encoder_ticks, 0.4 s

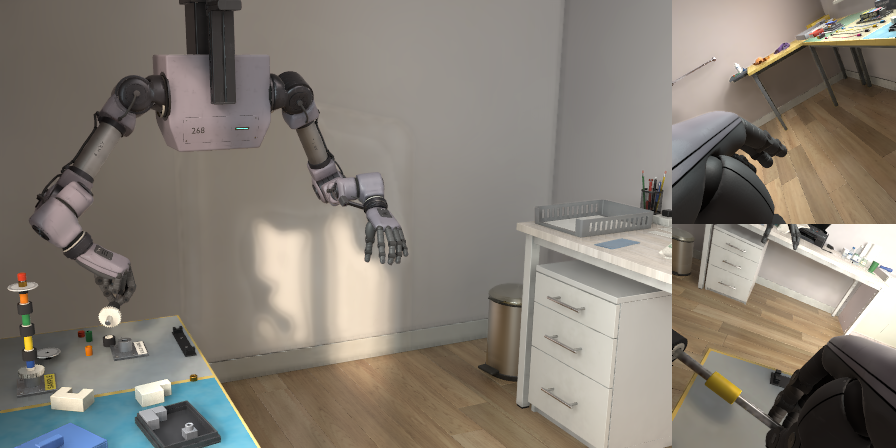R joints 12 38 98 78 -99 -54, 425 -352 856, -18 7 -98, 30 95 2, 2, tips 15 38 124, 21 56 125, 5 55 125, -12 43 55, -28 40 51. L joints -23 27 130 20 -53 19, 402 307 861, 21 -17 -96, -97 4 -22, 96, tips 15 12 123, 26 -105 124, 5 -106 125, -16 -106 122, -40 -102 103. Torso joints 525. Base. Camera 2037 -574 1379, -88 41 -22, 42 91 0
2180,2475,3168,2937,925,1433,2,15,38,124,21,56,125,5,55,125,-12,43,55,-28,40,51,1782,2359,3529,2279,1449,2261,96,15,12,123,26,-105,124,5,-106,125,-16,-106,122,-40,-102,103,525,0,0,2048

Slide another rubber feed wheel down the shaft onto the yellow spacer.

2231,2477,3089,2983,915,1584,0,17,55,118,20,46,122,5,48,121,-12,43,55,-27,40,51,1783,2359,3529,2279,1449,2261,96,15,12,123,26,-105,124,5,-106,125,-16,-106,122,-40,-102,103,525,0,0,2048
